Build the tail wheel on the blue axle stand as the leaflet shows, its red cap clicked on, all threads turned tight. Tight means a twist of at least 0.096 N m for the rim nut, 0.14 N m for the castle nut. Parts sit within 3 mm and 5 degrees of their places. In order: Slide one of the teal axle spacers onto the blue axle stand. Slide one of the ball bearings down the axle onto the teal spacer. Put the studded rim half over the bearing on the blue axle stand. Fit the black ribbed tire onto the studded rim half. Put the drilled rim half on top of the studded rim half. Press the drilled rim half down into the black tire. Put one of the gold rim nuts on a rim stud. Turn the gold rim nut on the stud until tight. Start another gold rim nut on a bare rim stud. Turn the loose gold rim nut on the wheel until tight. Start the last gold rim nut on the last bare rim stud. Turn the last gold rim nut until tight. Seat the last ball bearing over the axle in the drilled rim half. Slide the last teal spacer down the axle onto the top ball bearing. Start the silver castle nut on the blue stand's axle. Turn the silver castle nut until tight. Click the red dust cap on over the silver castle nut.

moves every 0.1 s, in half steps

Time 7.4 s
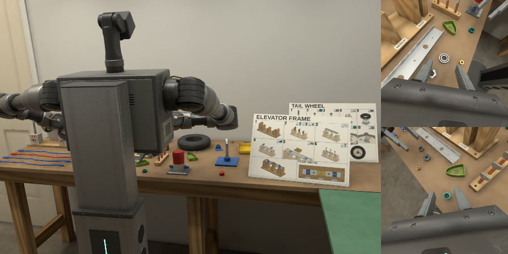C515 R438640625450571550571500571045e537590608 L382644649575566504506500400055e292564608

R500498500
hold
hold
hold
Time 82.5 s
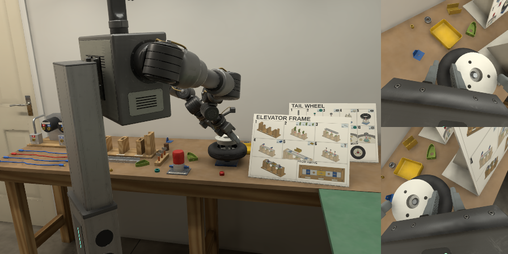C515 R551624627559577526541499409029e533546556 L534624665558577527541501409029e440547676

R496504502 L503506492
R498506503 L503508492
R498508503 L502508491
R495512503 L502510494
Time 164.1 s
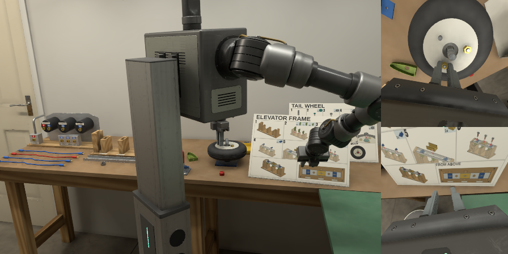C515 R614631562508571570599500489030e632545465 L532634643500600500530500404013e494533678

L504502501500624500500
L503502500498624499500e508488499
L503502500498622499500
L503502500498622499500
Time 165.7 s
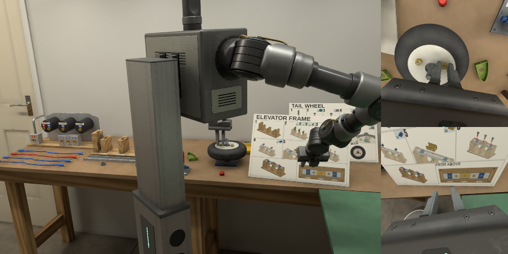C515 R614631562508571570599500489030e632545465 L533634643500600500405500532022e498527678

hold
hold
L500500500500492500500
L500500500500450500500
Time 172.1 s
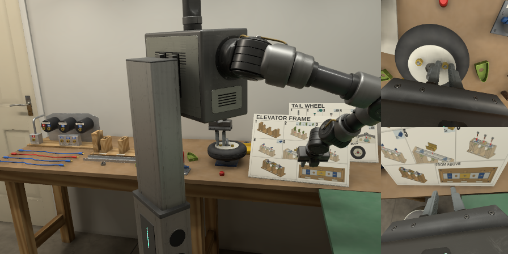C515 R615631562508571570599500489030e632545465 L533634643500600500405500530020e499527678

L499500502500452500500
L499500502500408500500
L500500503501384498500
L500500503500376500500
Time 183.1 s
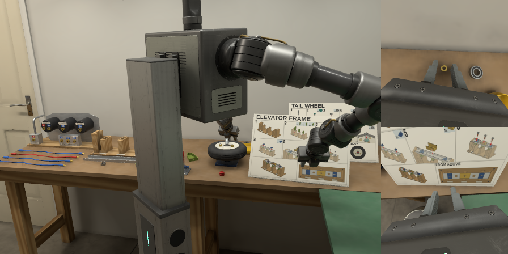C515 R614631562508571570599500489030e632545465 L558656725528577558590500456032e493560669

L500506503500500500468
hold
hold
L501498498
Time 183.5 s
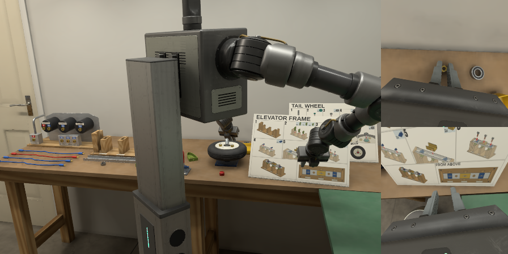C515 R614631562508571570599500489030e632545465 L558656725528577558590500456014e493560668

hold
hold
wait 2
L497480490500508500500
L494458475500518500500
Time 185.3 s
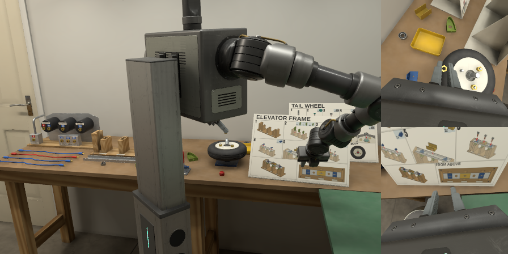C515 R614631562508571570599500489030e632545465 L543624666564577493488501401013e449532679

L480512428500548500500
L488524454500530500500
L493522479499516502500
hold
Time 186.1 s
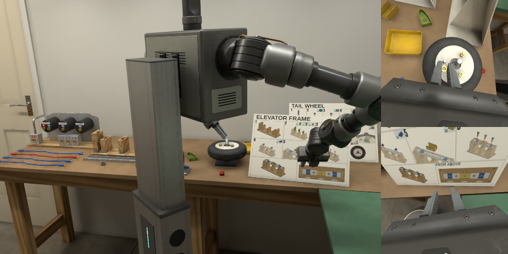C515 R614631562508571570599500489030e632545465 L540627655560577477464500407013e451533679

L518500494
L532500485
L532504485
L517506491
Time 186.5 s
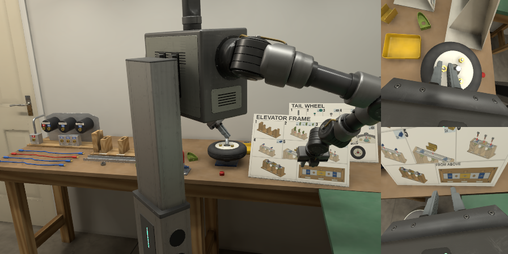C515 R614631562508571570599500489030e632545465 L545627653560577477464500407013e455535679

L505510497
L500510500
L499512502
L500512500
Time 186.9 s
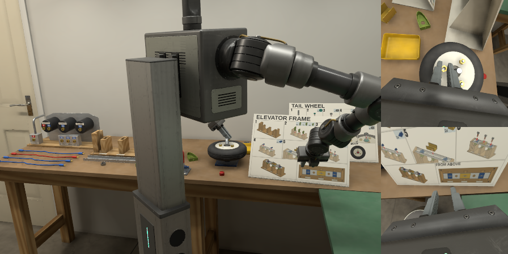C515 R614631562508571570599500489030e632545465 L546629653560577477464500407013e457536679

L500516500
L500516497
L500512500e507502501
L500504500e506496502
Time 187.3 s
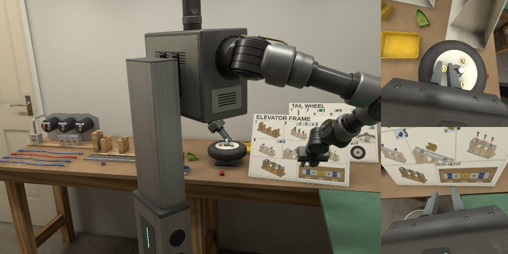C515 R614631562508571570599500489030e632545465 L546632653560577477464500407013e458537679

L500504500500500500500
hold
hold
L500504500500500500510
L500504500500500500507
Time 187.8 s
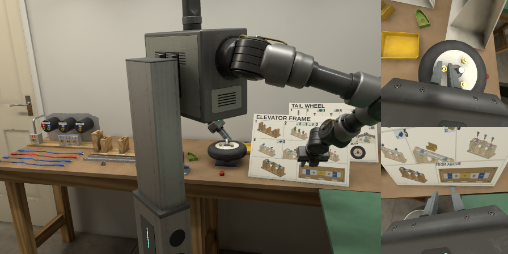C515 R614631562508571570599500489030e632545465 L546632653560577477464500407013e458537679

hold
L501500498
L500490500
L498474499
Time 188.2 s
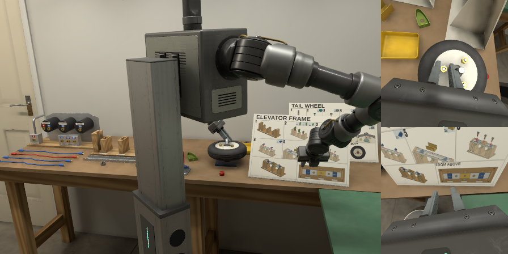C515 R615631562508571570599500489030e632545465 L546632652560577477464500407020e458537679

L500462500
L500454500
L502460501500486503500
L503474502501460508500
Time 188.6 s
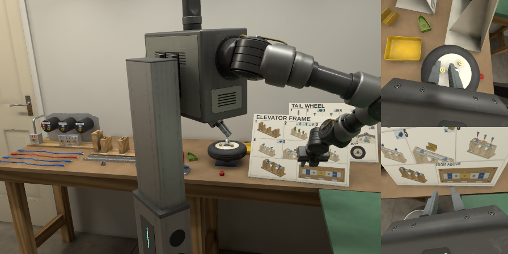C515 R614631562508571570599500489030e632545465 L546624653560577479467500406020e455533680

L503488502502440514500
L503496502502434514500
L503498502500432516500e553504507
L500500503498430516500
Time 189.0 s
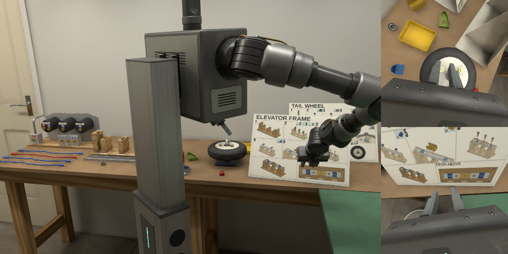C515 R614631562508571570599500489030e632545465 L546622653555583505511499401020e460534680

L502500504496432515500
L500502503496434515500
L502500504494436513500
L501498506492434514500e637478488
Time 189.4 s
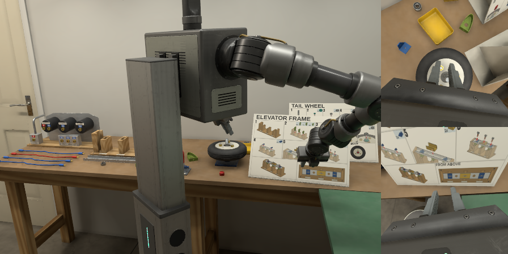C515 R614631562508571570599500489030e632545465 L546622654540588525555499416020e480533681

L499498507490430513500
L498498509490428513500e619472475
L496502505487428513500e601464475
L495502503487430510500e584452477
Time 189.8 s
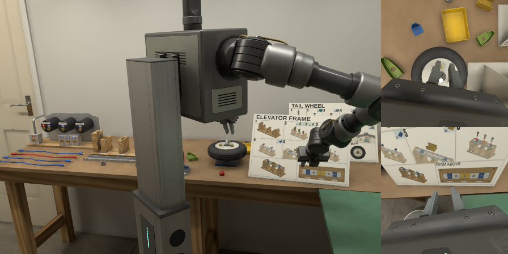C515 R615631562508571570599500489030e632545465 L546622655519593532588498452020e503527676

L495500503487430507500
L496500502485428506500
L494502501483430502500e512494494
L493502499484430500500e510482497
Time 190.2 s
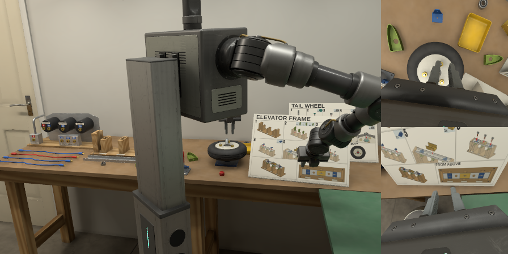C515 R614631562508571570599500489030e632545465 L546622655501596527600499500020e510523674

L496500499484432498500e503480500
L497500498485432496500
L495500496485430493500
L495500496485430493500
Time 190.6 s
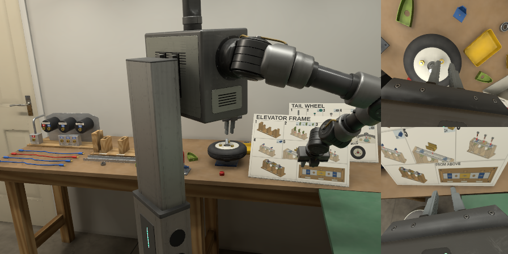C515 R615631562508571570599500489030e632545465 L545622654493599514588499548020e509521675

L495502496486432492500
L497502495489432489500
L498502496491434488500e462506513
L498502496493440489500
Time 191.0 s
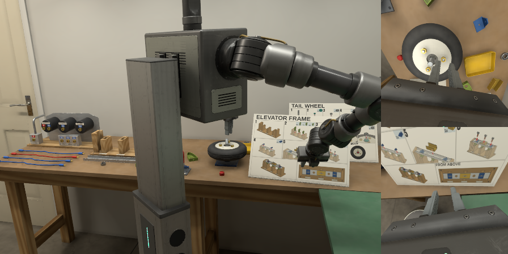C515 R614631562508571570599500489030e632545465 L544623654496600503555500583020e501524677

L498500496495454491500
L500500497497474495500
hold
hold
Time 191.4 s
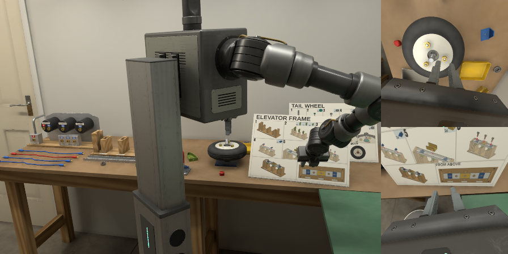C515 R614631562508571570599500489030e632545465 L544623653500600500535500594020e497525679

hold
hold
hold
L497518500
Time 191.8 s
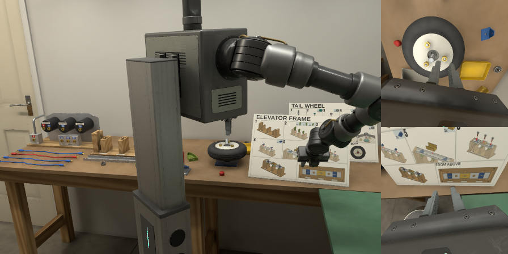C515 R614631562508571570599500489030e632545465 L544623653500600500536500593020e497525679

L496534499
L496542499
L499536502
L500530500
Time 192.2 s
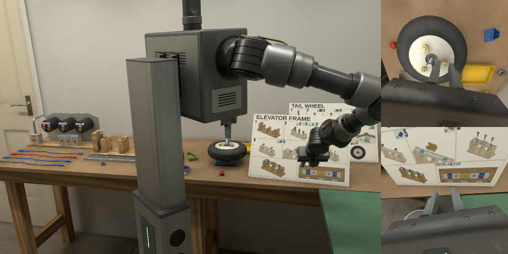C515 R614631562508571570599500489030e632545465 L544630653500600500536500593020e498529678

L498524499
hold
L500504500
hold
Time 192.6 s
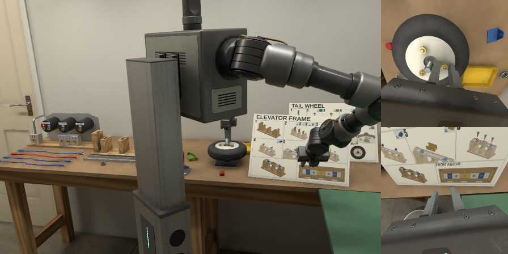C515 R614631562508571570599500489030e632545465 L543633653500600500536500593020e498531677

L500500500500500500480
hold
hold
hold
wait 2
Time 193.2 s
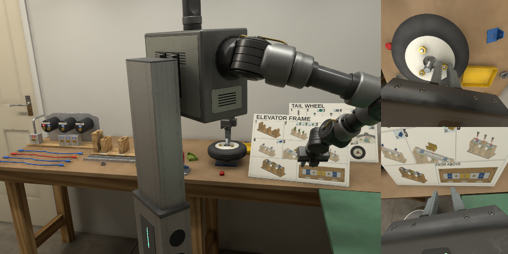C515 R614631562508571570599500489030e632545465 L544633653500600500536500593013e498531677

L500500497500546500500e508490499
L500500497500592500500
L500500497500614500500
L500500497500614500500e511484499
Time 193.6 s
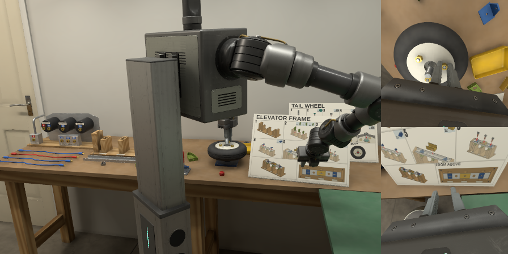C515 R614631562508571570599500489030e632545465 L544633653500600500576500565013e499529677

L500500497500616500500
L498500499500618500500
L497500498500616500500e511480499
L497500498500616500500e506490499
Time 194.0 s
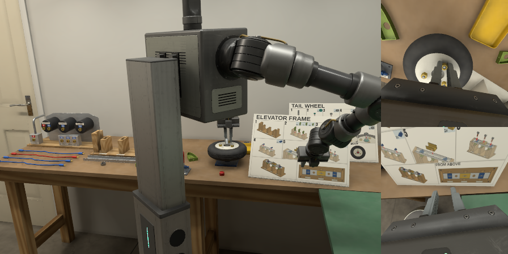C515 R615631562508571570599500489030e632545465 L544633654500600500599500489013e502526677

L497500498500618500500
L497500498499618502500
L497500498499616502500e500500500
L497500498499616502500e494508501
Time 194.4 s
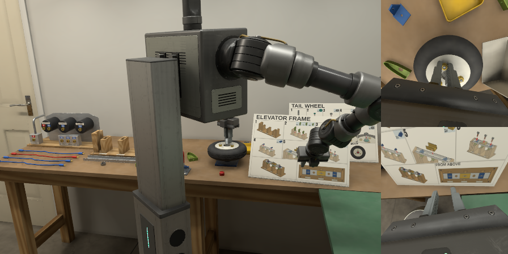C515 R615631562508571570599500489030e632545465 L544633653500600500559500419013e503525677

L497500498499614502500
L497500498500616500500e497504500
L497500498500616500500
L496500499499616502500
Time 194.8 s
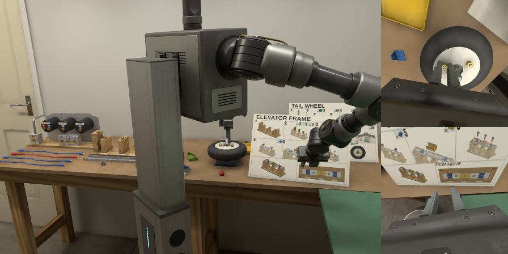C515 R614631562508571570599500489030e632545465 L544633653501600501483501401013e502525677

L497500500499616502500e500500500
L497500500500616500500
L497500500500616500500e497504500
L497500500500616500500e497504500
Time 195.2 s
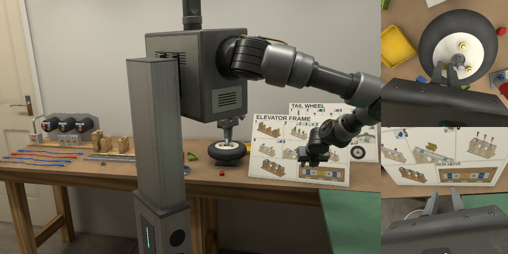C515 R614631562508571570599500489030e632545465 L544634653501600500416500446013e502525677

L497500500500616500500
L499500502500608500500
L500500500502570501500
hold
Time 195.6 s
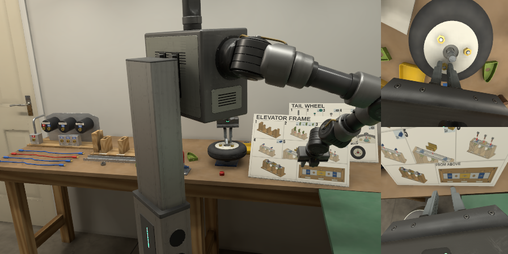C515 R614631562508571570599500489030e632545465 L543634653500600500401500512013e503524677

L500500500500506500500
hold
hold
hold
L500500500500500500510
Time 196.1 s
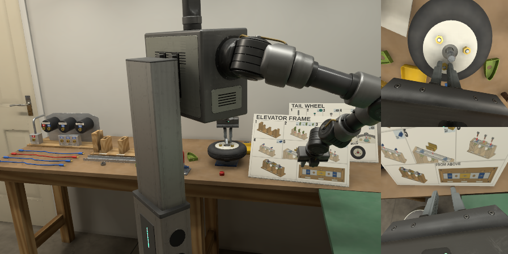C515 R614631562508571570599500489030e632545465 L543634653500600500401500515013e503524677

L500500500500500500507
hold
hold
L500500500500474500500
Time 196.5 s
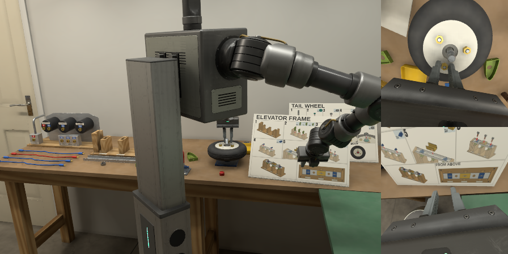C515 R614631562508571570599500489030e632545465 L544634653500600500401500514020e503524677

L500500500500426500500
L500500500500392500500
L499500502500378500500
L500500500500376500500
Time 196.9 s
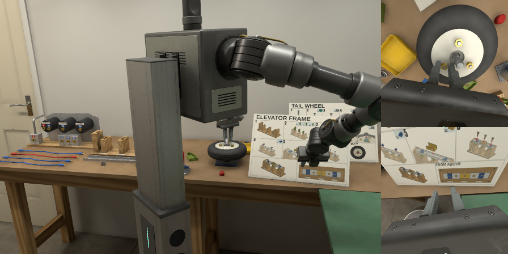C515 R614631562508571570599500489030e632545465 L543634653500600500418500442020e501527677

L500500500500378500500
L498500499500378500500e488510503
L501498496501378498500
L501498498500376500500
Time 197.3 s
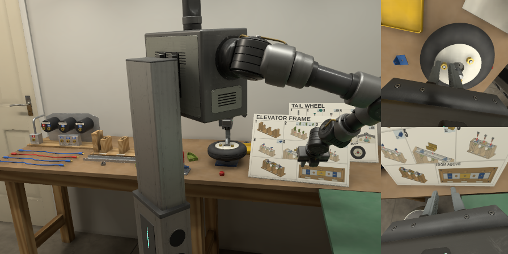C515 R614631562508571570599500489030e632545465 L543633653500600500491500400020e499530677

L500500500500376500500
L500502500500376500500
L500502500500378500500
L500500500500378500500e493512499
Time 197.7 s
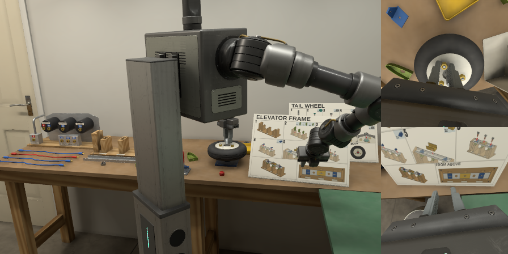C515 R614631562508571570599500489030e632545465 L544634653500600500571500429020e496535677

L500498500500376500500
L500498500500378500500
L500500500500376500500
L500500500500376500500e497512498
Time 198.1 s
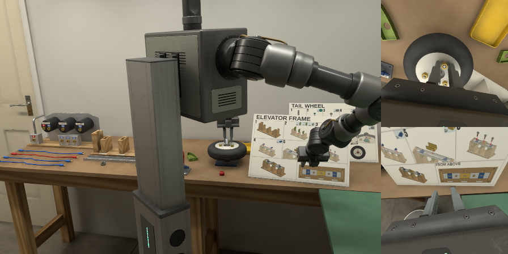C515 R614631562508571570599500489030e632545465 L544633653500600500600500509020e495538677

L498500499500376500500
L500500500500376500500
L500500500500378500500
L500500500500378500500e497512498
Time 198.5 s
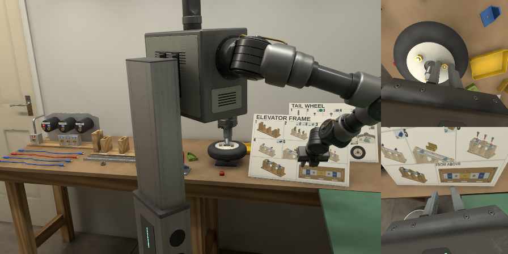C515 R614631562508571570599500489030e632545465 L543633653500600500557500582020e493540677

L500500497500376500500e504494501
L501500498500378500500
L503498500500378500500e500500500
L500500500500402500480
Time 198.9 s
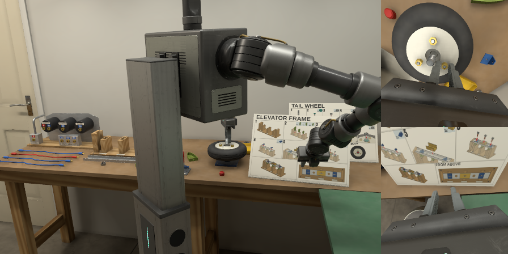C515 R614631562508571570599500489030e632545465 L544633653500600500476500597020e493540677

L501500498500448500500
L498500499
hold
hold
hold
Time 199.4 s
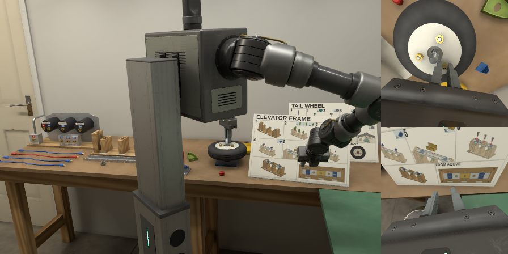C515 R614631562508571570599500489030e632545465 L543633653500600500463500593013e493541676

L500500500500526500500
L500500500500572500500
L500500500500610500500
L500500497500624500500e508482503
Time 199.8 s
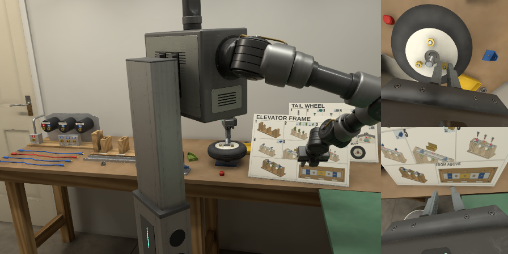C515 R614631562508571570599500489030e632545465 L543633653500600500505500600013e493540677

L500500497500624500500
L500500497500624500500
L500500497500626500500
L500500497500624500500
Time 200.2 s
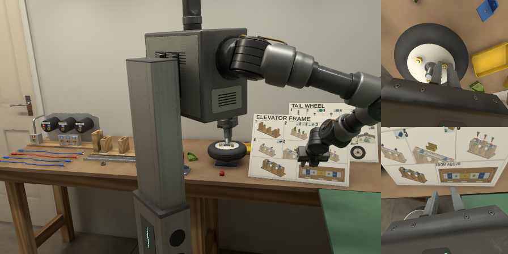C515 R614631562508571570599500489030e632545465 L544633653500600500580500559013e495537677

L498500499500624500500e513482500
L498500499500626500500
L498500499500624500500
L498500499500624500500
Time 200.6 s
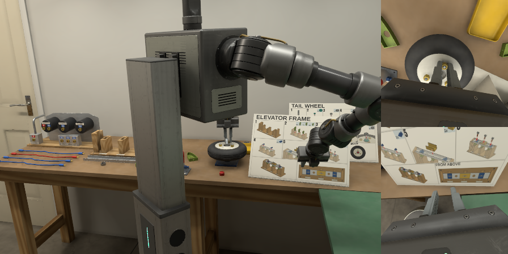C515 R615631562508571570599500489030e632545465 L544634653500600500597500475013e497534677

L498500499500624500500e513482500
L498500499500624500500
L498500499500624500500
L498500499500624500500
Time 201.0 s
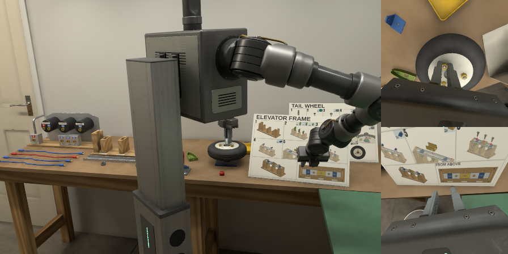C515 R614631562508571570599500489030e632545465 L544634653500600500543500410013e499530677

L498500499500626500500
L498500499500626500500e514480498
L498500499500624500500
L498500499500624500500
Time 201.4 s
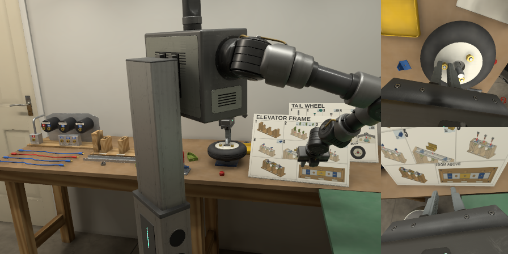C515 R614631562508571570599500489030e632545465 L544634653500600500458500409013e501527677

L498500499500624500500
L498500499500624500500e503494500
L498500499500624500500
L498500499500624500500
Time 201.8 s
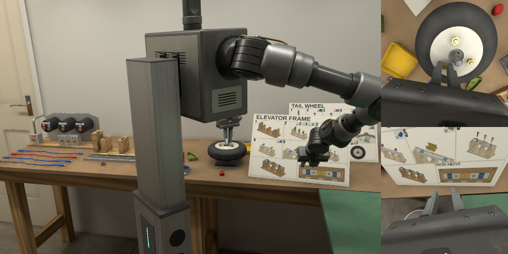C515 R615631562508571570599500489030e632545465 L544634653500600500403500475013e502525677

L500500500500598500500
L500500500500550500500
L500500500500514500500
L500500500500502500500
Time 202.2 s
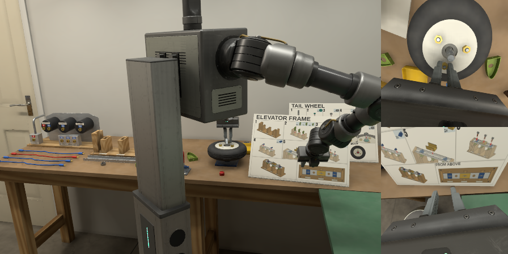C515 R614631562508571570599500489030e632545465 L544634653500600500402500519013e503524677

hold
L498500499500500500510
L498500499500500500507
hold
hold
